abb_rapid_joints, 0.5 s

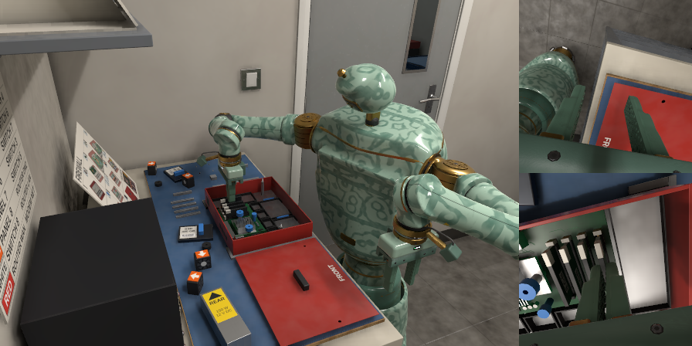R joints 91 65 -65 128 142 -131 -50, 414 -279 67, 1 0 -100, -35 -94 -1, 4. L joints 108 67 -73 121 -128 137 76, 422 303 128, 0 0 -100, 94 -33 0, 44. Torso joints 224. Base. Camera 1053 568 703, -59 -66 -46, -75 67 1
T_ROB_R: MoveAbsJ [91.3,64.9,-64.9,127.6,142.1,-130.9,-49.9], vmax, fine, tool0;
T_ROB_R: g_MoveTo 3.6;
T_ROB_L: MoveAbsJ [108.1,66.5,-72.5,121.2,-128.3,137.3,75.9], vmax, fine, tool0;
T_ROB_L: g_MoveTo 43.6;
Set_torso [223.9];
Set_base [0.0,0.0,0.0];

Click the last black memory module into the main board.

T_ROB_R: MoveAbsJ [89.6,64.9,-64.6,127.6,140.3,-130.1,-51.2], vmax, fine, tool0;
T_ROB_R: g_MoveTo 0.0;
T_ROB_L: MoveAbsJ [108.2,66.3,-72.6,121.0,-128.4,137.4,75.9], vmax, fine, tool0;
Set_base [0.0,-0.1,0.0];
